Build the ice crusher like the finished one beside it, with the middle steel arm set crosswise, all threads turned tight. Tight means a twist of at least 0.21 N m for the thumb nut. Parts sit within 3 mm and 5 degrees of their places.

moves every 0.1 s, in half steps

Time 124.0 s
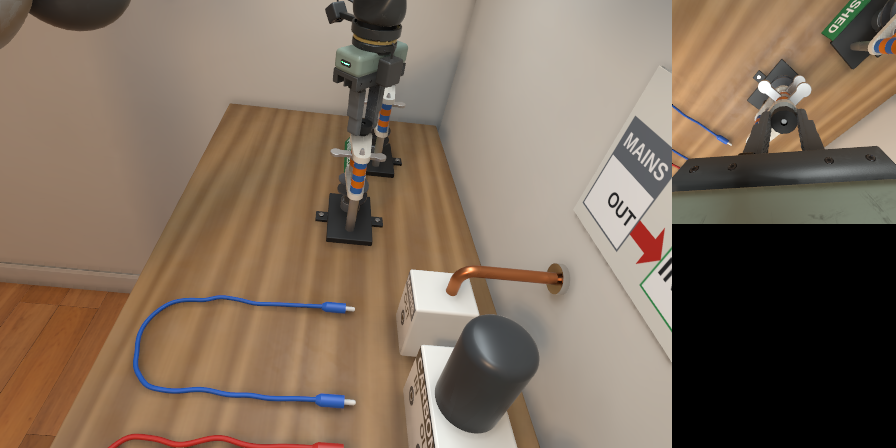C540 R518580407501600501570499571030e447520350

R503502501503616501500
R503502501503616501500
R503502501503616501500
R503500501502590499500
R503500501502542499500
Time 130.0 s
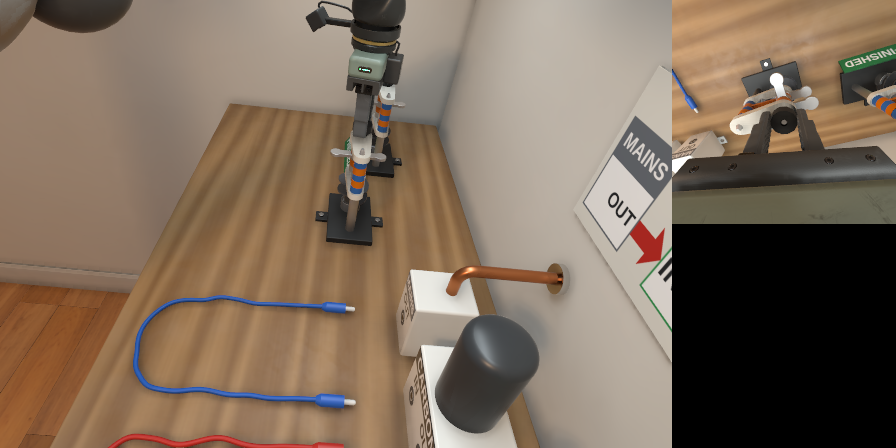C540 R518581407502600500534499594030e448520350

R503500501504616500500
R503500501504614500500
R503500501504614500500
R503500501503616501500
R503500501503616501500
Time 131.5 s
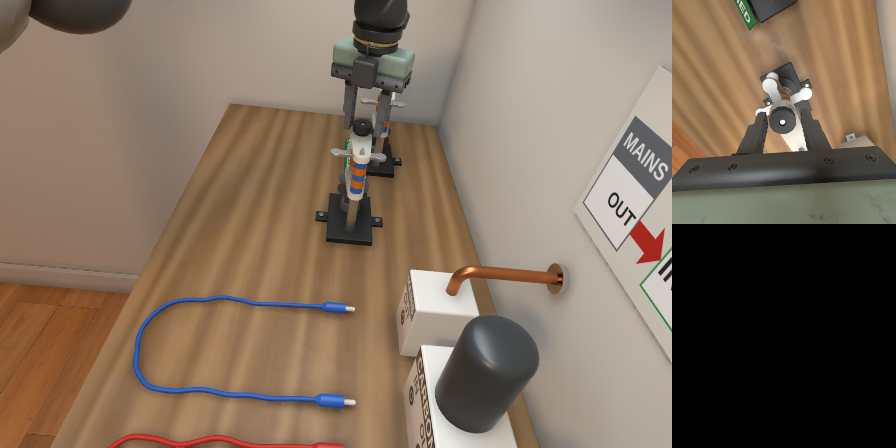C540 R519581407502600501592499462040e447521351

R498500501500492500500
R498500501500452500500
R501500502499410498500
R502500499499392498500
R500500500497390499500e497502499
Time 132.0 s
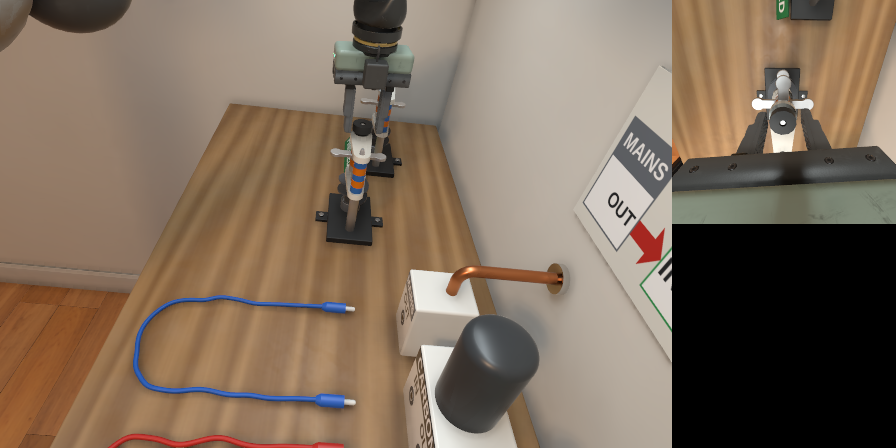C540 R519581407502600501598498517040e447520350

R500500500497390499500
R498500501499388498500
R500500500499388498500
R500498500497390499500
R502502499497390499500
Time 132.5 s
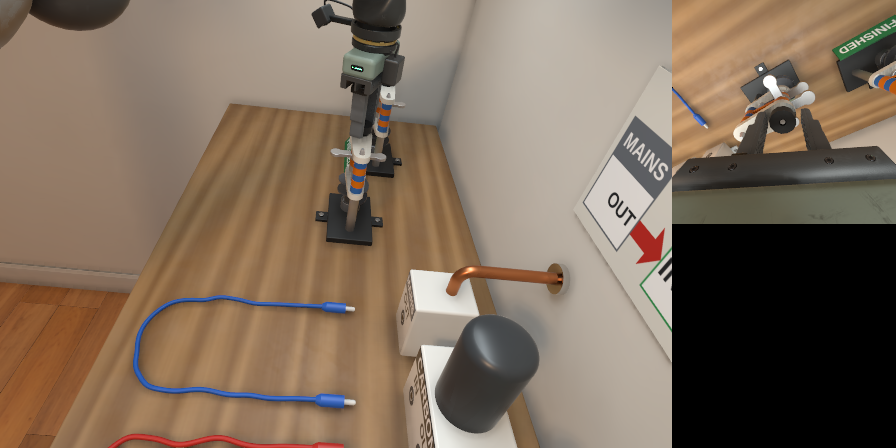C540 R519581408502600501533498594040e448520350

R499500498499390498500
R498498501499388498500
R500500500497388499500
R502502499497390499500
R500500500497390499500
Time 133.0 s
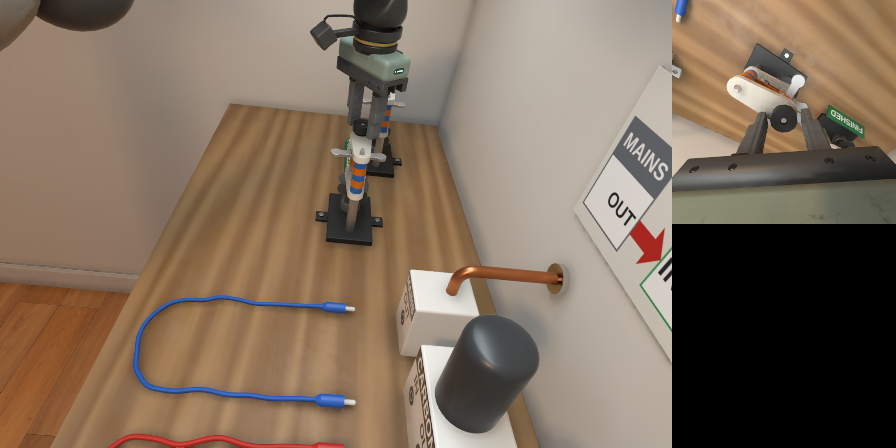C540 R519581407502600501434500575040e449520348

R500500500499388498500
R500502500499388498500
R498498501499390498500
R500500500497390499500
R502500499497390499500
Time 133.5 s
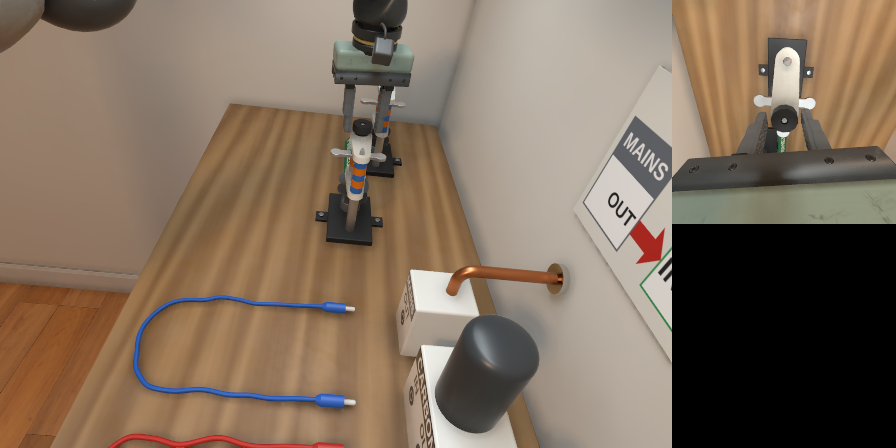C540 R519581407502600501402502479040e450519347

R500500500499390498500
R498500501499388498500
R500500500499388498500
R502502499499390498500
R500500500499394498500
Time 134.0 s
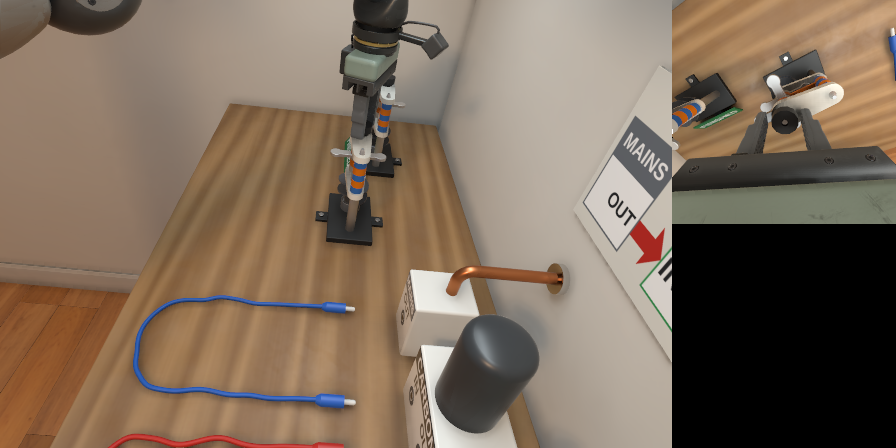C540 R519581407502600501470502405040e451519346

R498498501499414498500
R500500500497442499485
R500500500499470498500
R499500503500490500500
hold
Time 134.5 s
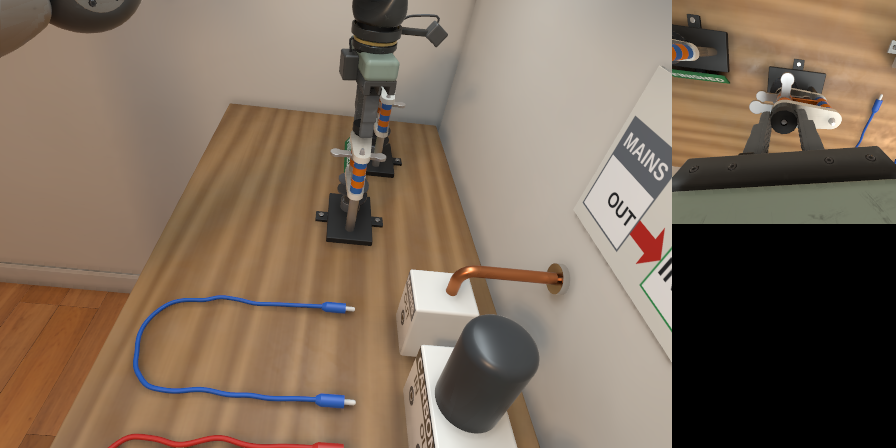C540 R519581407502600501518501402030e451519345

R501500502500508500500
R501502502502550499500
R501502502503594501500
R499502503503612501500
R499502503503614501500
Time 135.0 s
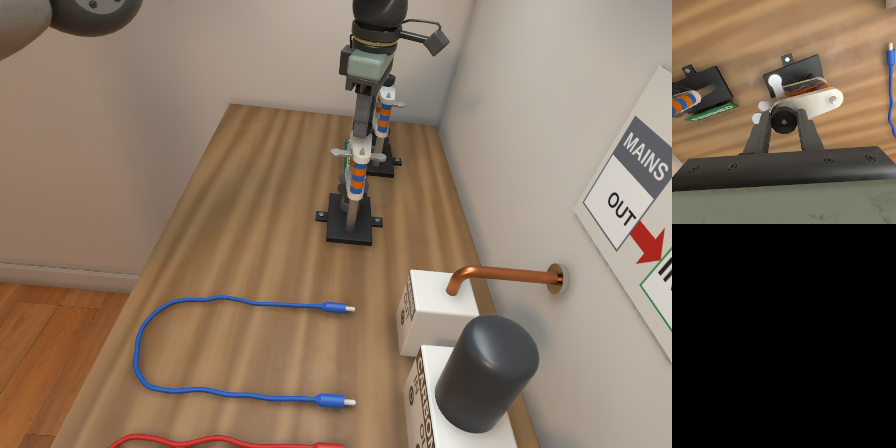C540 R519581407502600500471501404030e451520346

R499502503503616501500
R499502503504616500500
R502502503504616500500
R502502503504614500500
R502502503504614500500
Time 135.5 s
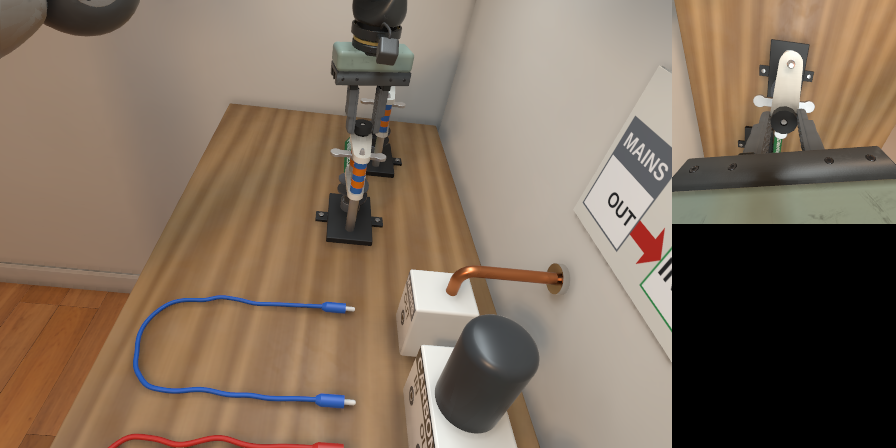C540 R519581407502600500400502493030e450520347

R502502503504616500500
R502502503503616501500e491504508
R502502503503616501500
R502502503503616501500
R504502502504614500500
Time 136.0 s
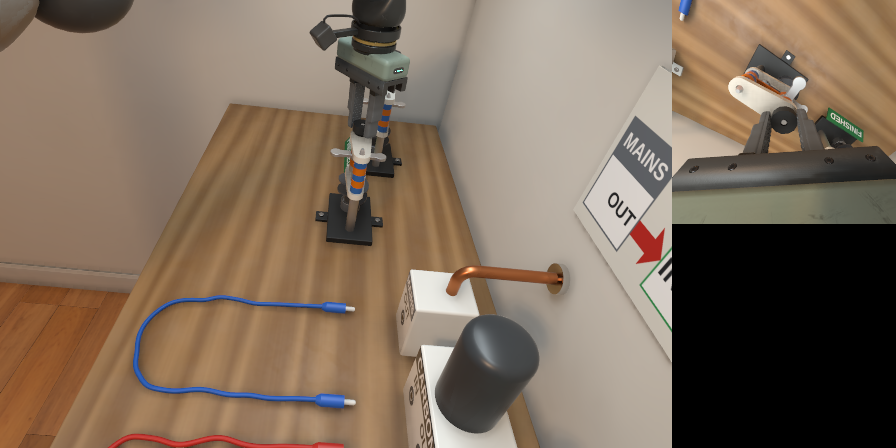C540 R518581407502600500449501586030e448520349

R504502502504616500500
R504502502504616500500
R504502502504614500500
R504502502504616500500
R503502501504616500500
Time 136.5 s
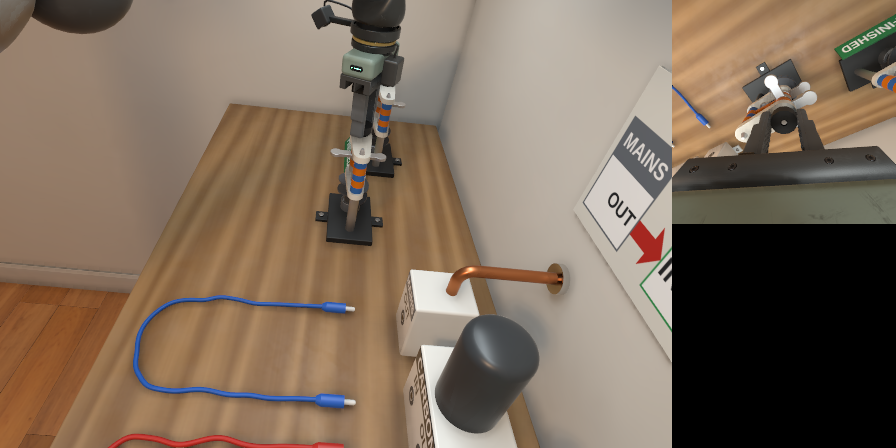C540 R518581407502600500553499585030e447521350

R503502501504616500500
R503502501504616500500
R503502501503616501500
R503502501503614501500
R503502501503606501500
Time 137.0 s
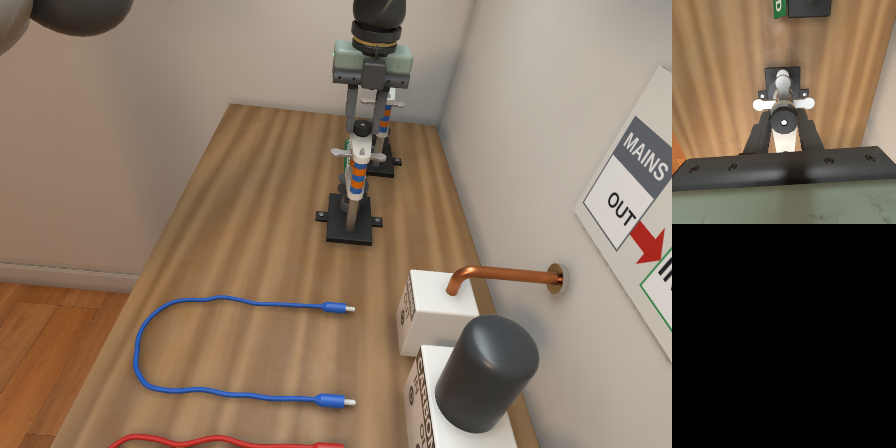C540 R519581407502600501600499491030e447521351

R503500501503568501500
hold
hold
hold
R502500499502500499510
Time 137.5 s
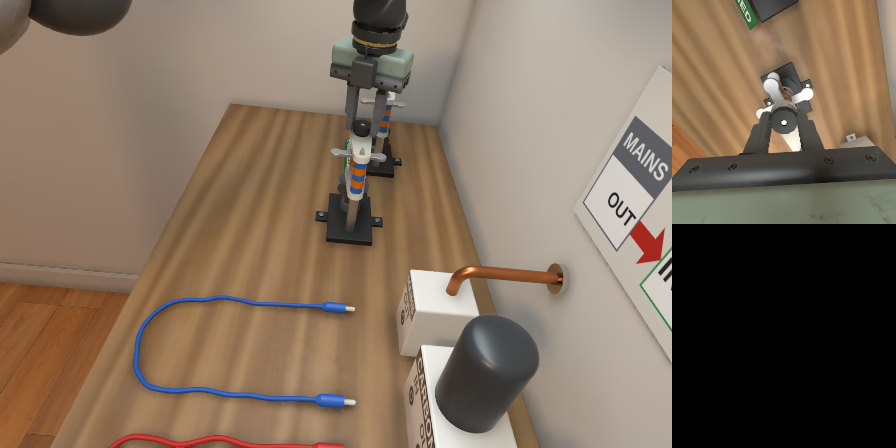C540 R519581407502600501593499462030e446521351

hold
R500500500
hold
R500500500500474500500
R500500500497430499500
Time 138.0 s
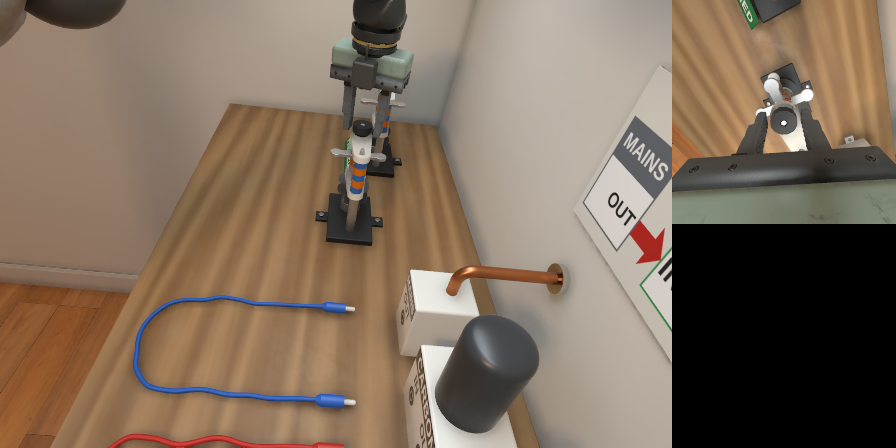C540 R519581407502600501595499469040e446520351

R502500499497398499500
R500500500497390499500
R500500500499390498500
R498500501499388498500
R500500500497388499500
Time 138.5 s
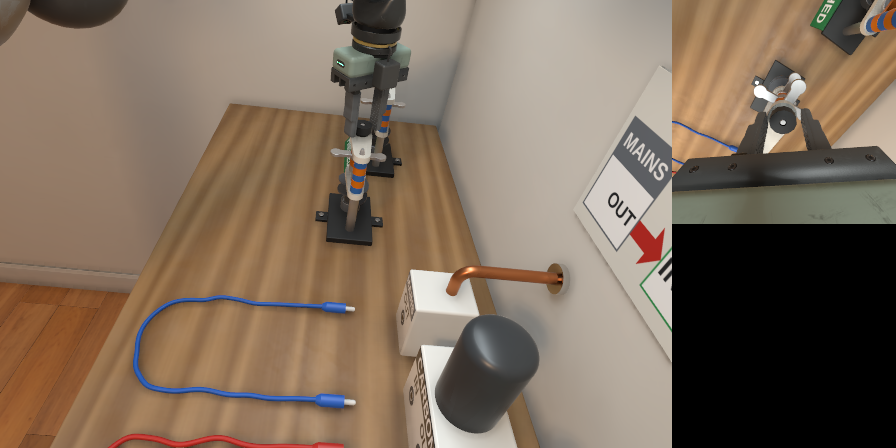C540 R519581407502600501576497565040e447519350

R500500500497388499500
R500500500497390499500
R500498500499390498500
R500502500498388501500
R500502500497388499500
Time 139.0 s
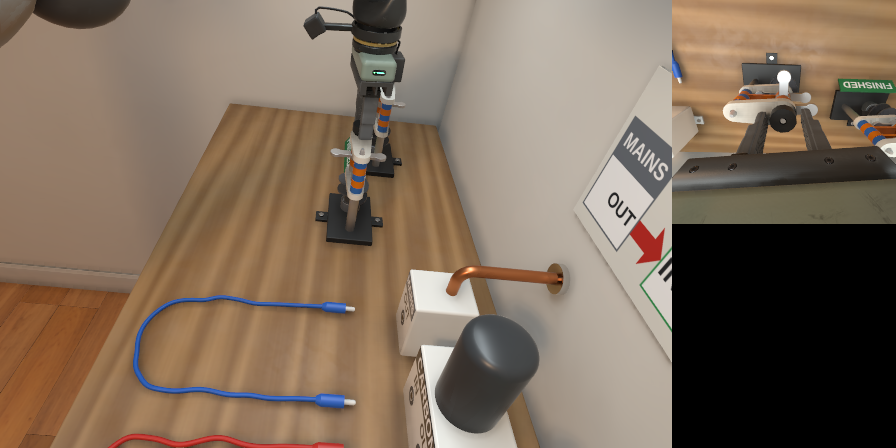C540 R519581407502600501480499598040e448520349

R500502500499390498500e498496501
R498496501499390498500
R500500500497388499500
R502500499497388499500
R500500500499388498500
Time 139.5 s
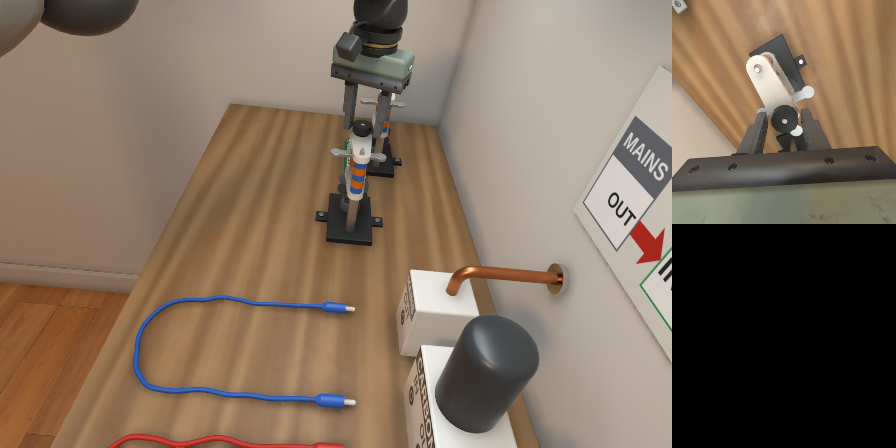C540 R519581407501600501405501531040e449520348

R500500500499390498500
R500500500499390498500
R500502500497388499500
R500500500497388499500
R500500500499390498500
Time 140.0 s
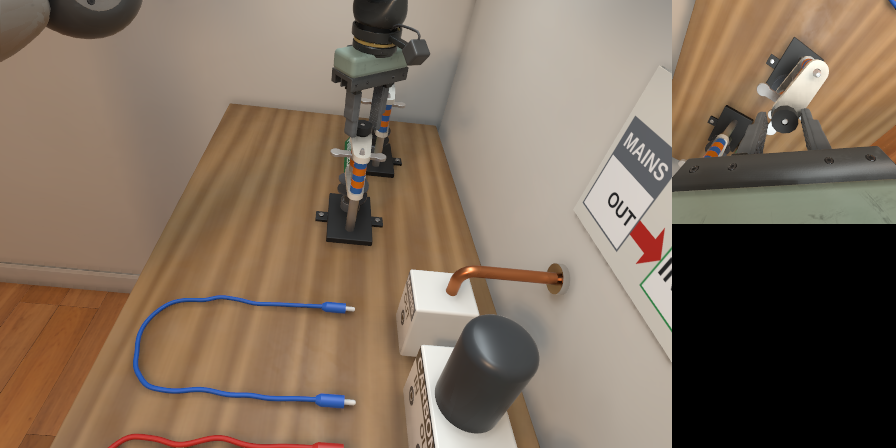C540 R519581407501600501420502440040e450521347

R500500500499390498500
R500498500499388498500
R500502500499402498500
R500500500499428498500
R500498500499456498460
